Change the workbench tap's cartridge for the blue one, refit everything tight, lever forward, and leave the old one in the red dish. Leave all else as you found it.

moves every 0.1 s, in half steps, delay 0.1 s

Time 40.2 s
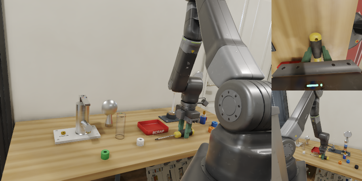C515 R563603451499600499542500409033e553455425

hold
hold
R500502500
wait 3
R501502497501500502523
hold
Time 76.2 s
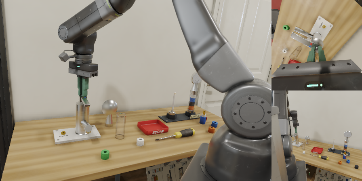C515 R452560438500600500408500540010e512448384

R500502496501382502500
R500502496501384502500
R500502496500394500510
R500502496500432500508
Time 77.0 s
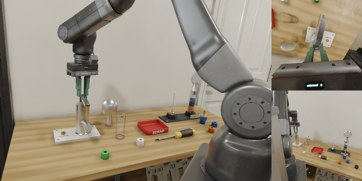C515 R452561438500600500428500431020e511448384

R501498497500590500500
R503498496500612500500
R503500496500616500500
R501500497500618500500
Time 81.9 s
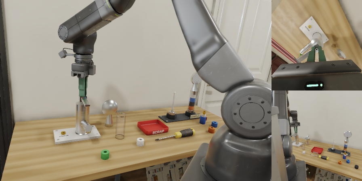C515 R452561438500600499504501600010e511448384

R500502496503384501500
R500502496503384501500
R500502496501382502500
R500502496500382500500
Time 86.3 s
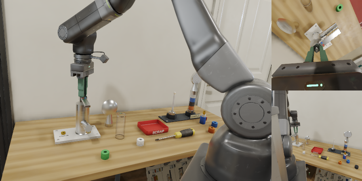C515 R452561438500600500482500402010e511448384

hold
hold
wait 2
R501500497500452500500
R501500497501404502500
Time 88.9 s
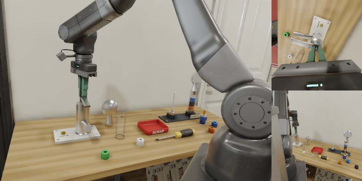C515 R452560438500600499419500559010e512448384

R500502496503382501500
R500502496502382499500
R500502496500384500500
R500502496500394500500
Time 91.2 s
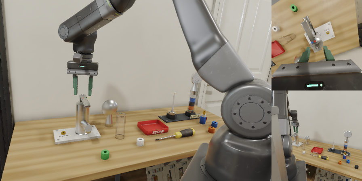C515 R452560438499600500400499501044e512448384

R501496497499618498500
R501498497500616500500
R502498495500616500500
R502498495500618500500
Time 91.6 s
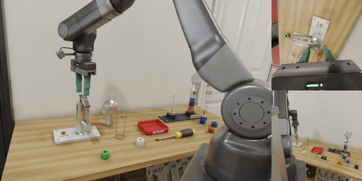C515 R452559438500600500436500577044e512447384

R500496496500618500500
R501496497500616500500
R501496497500616500500
R503498496499618498500
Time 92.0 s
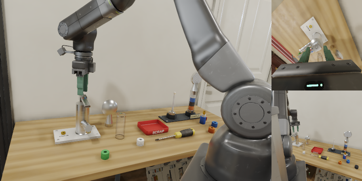C515 R452558438499600500518500598044e513447384

R502496495499614498500
R501498497500592500500
R501498497501566502500
R501500497500536500500
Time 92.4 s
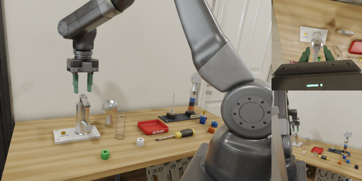C515 R452557438500600500583500556044e513447383

hold
hold
hold
R502508495
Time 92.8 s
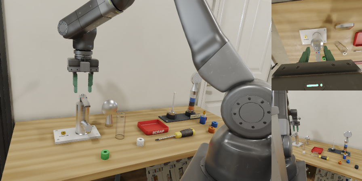C515 R452557438500600500591500542044e513447384

R502516495
R502526495
R503532496
R501530497
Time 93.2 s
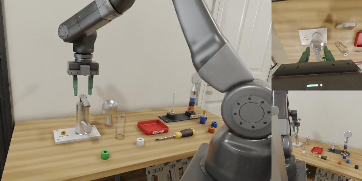C515 R452561438500600500591500542044e512448384

R500520496
R500510496
hold
hold
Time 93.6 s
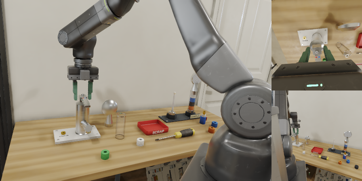C515 R452565438500600500591500542044e510449385

R503500496503500501460
R503500496503500501460
R500500496500500500460
R501502497500500500466
R501502497500500500500
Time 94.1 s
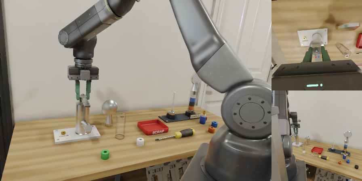C515 R452564438500600500591500542027e510449385

hold
hold
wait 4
R501498497
R501494497
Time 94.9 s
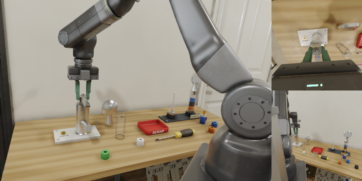C515 R452564438500600500591500542028e510449385

R501490497
R501488497
R501482497
R500474496
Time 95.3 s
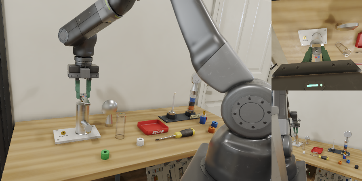C515 R452562438500600500591500542028e511449385

R499462494
R497458490
R493474479503500501500
R485498463
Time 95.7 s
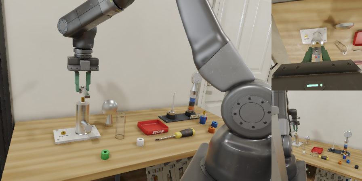C515 R452555437499600500591500542028e514446383

R477528444505500502500
R470550430506500503500
R468562422506500503500
R464562419506500503500
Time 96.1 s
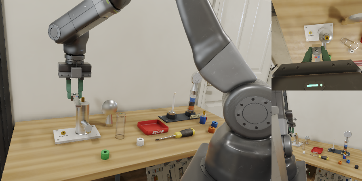C515 R446562425498600504591500542028e511446377

R464562419506500503500
R468562422506500503500
R473562433505500504500
R479564448504500503500
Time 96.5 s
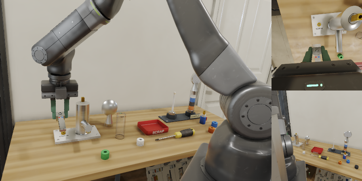C515 R439575409496599509591500542028e503451370

R488576468
R493588483
R498586492
R500572496
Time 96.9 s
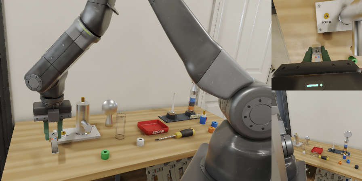C515 R436592403495599510591500542028e493459367

R501548497
R502528499
R502514499
R503510496503500501500
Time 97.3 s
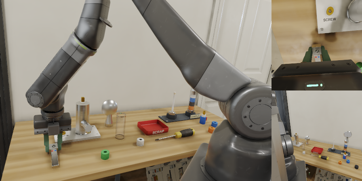C515 R436601403495599510591501542028e487466368

hold
hold
hold
R501502497500500500516
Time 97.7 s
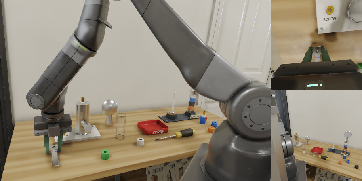C515 R436602403495599510591500543028e486467368

hold
hold
hold
hold
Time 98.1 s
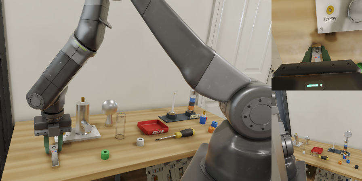C515 R436602403495599510590500543040e486467368

hold
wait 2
R501488497
R501472497
R501444497
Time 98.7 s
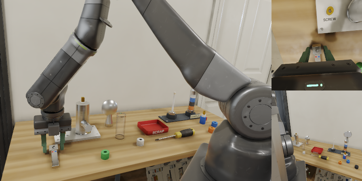C515 R436600403495599510590501543044e487466368

R504424498500500500526
R508416507
R512422518499500498500
R519432535496500497500
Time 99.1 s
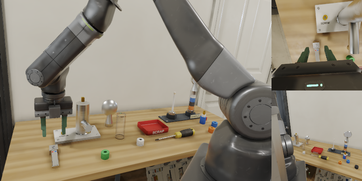C515 R437584404494599510590501543061e495457367

R525442550496500497500
R530444561496500497500
R534440568495500496500
R535438570494500497500
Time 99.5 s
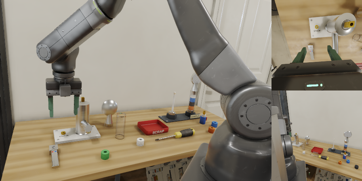C515 R442571416496600507590501543070e504450372

R535440570494500497500
R534444564494502497500
R531452558
R523474544496500497500
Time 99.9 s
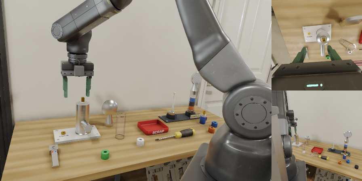C515 R450558431498600501591501542070e512446379

R516500530
R508526514
R504540503
R501538497
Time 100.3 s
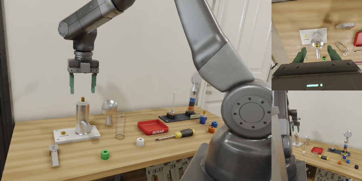C515 R452559438499600500591501542070e513447383

R501526497
hold
R502504495
hold
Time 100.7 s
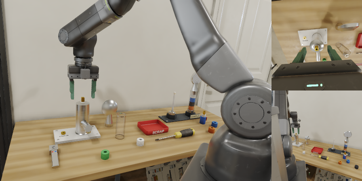C515 R452563438499600500591500542070e511449385

hold
R501506497
R501512497
R501522497
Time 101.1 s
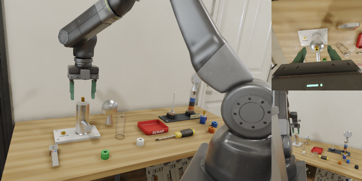C515 R452564438499600500591500542070e510449385

R501530497499500498500
R501536497
R501534497
R501526497
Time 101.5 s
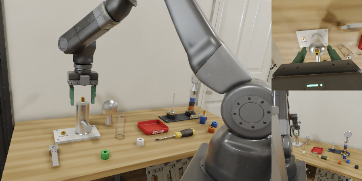C515 R452571438500600500591500542070e508452386

R501516497
hold
hold
R500500496502500499460
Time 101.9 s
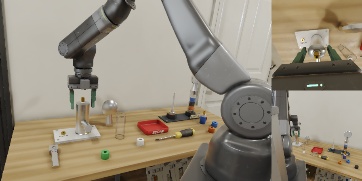C515 R452574438500600500591500542070e506453387

R500502496502500499460
R501502497500500500460
R501500497500500500460
R501500497500500500490
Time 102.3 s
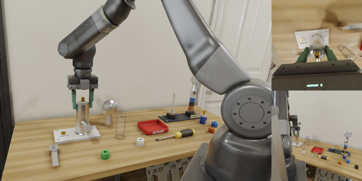C515 R452574438500600500591500542053e506453387

R500500496500500500490
R501500497500500500490
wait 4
R502486495
R502464495
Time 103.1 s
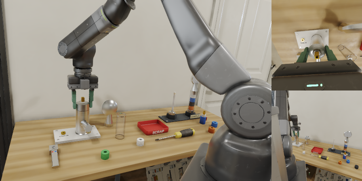C515 R452573438501600500591500542053e506453387

R501434497
R499412498
R496412500
R489432506
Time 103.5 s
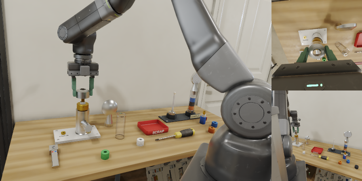C515 R452558438500600500591500542053e511448384

R475478518
R461522530
R449558541
R441574547
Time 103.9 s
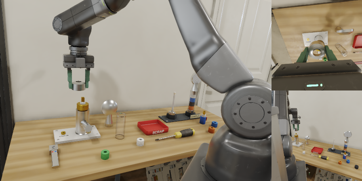C515 R445556443501600499591499543053e510450386

R439580548
R441578547
R447574542
R457574534
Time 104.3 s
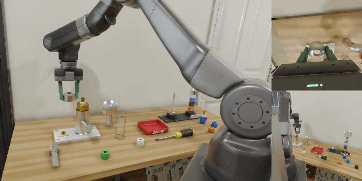C515 R432572454501600499591499542053e496467395

R471584522
R485594510
R495592503
R501580497
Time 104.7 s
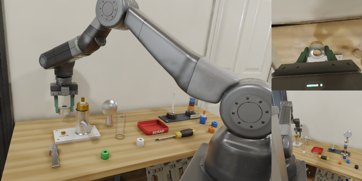C515 R427591459501600499591499542053e488483401

R503556496
R503534496
R501518497
R501510497
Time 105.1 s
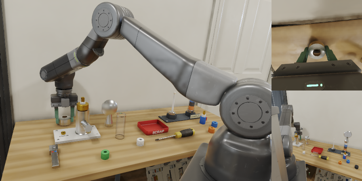C515 R427602459501600500591500543053e485490403

hold
hold
R502500495500500500517
hold
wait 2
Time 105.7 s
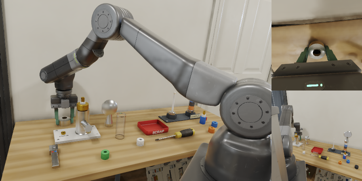C515 R426602459501600500591500543054e484491403

hold
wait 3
R501486497
R501466497
R503438496501502502500
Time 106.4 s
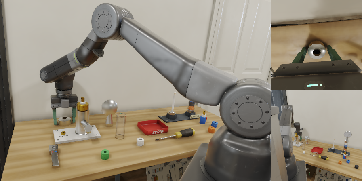C515 R426601459501600500591500543070e485490403

R506416494500506500490
R512408489500520500500
R519416481500536500500
R530424471502560499500
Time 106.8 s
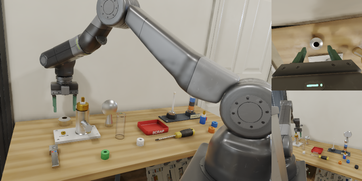C515 R427585459500600500593500536070e489480400

R541428462502580499500
R549426456500594500500
R551424455500600500500
R552422452500602500500
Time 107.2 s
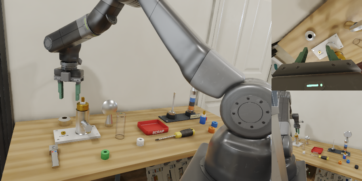C515 R436569452500600500598500482060e498464394

R552424452499602498500
R549426456499598498500
R545438460500590500500
R535470468500572500500
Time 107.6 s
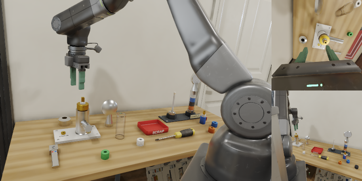C515 R446552443500600500560500420060e511449385

R526510477500550500500
R513554486499526498500
R505578493499510498500
R502570495
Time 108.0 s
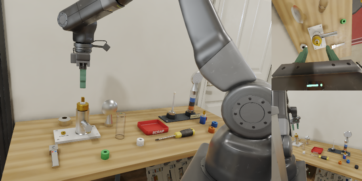C515 R452553438500600500524500403060e514445383

R503546496
R503520496
R501506497
hold
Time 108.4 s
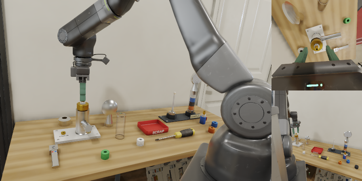C515 R452563438501600499523499403060e510449385

hold
R500506496
R500512496
R503522496503500501500
R503532496
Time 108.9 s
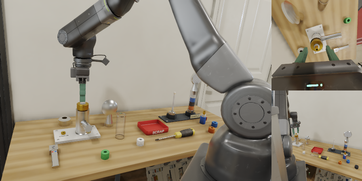C515 R452564438501600499523499403060e510450385

R501536497
R499534498
R501526497
R502516495
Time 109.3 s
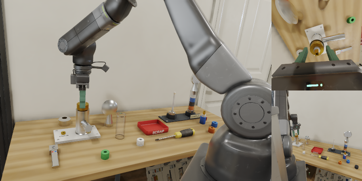C515 R452571438500600500523500403060e507452387

R502506495
hold
R501502497501500502460
R501502497501500502460
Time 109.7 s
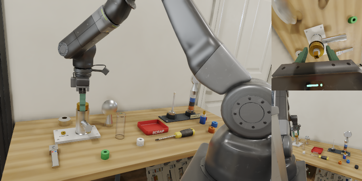C515 R452573438500600501523500403060e506453387

R501500497500500500460
R501500497500500500460
R500500496500500500490
R500500496500500500490
R500500496500500500490
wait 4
R501500497500454500500
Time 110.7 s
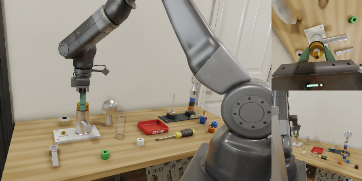C515 R452574438500600501524501403045e506453387

R501500497500406500500
R501500497502384499500
R500500496502382499500
R500500496502382499500
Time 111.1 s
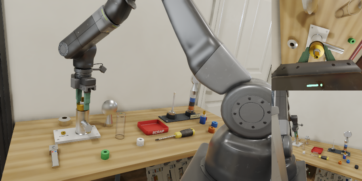C515 R452574438500600500579501438045e506453387

R500500496502382499500
R501500497502380499500
R501500497502380499500
R501500497502382499500
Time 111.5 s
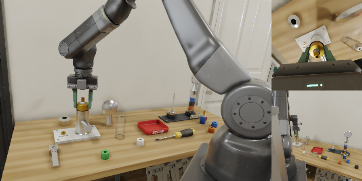C515 R452574438500600500598500521045e506453387

R501500497502382499500
R500500496502382499500
R500500496502382499500
R501500497502382499500
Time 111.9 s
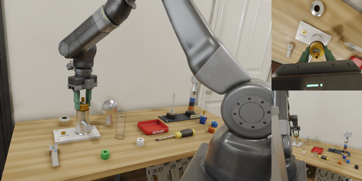C515 R452573438499600500546500589045e506453387

R501500497502380499500
R501500497502380499500
R501500497503382501500
R501500497503382501500
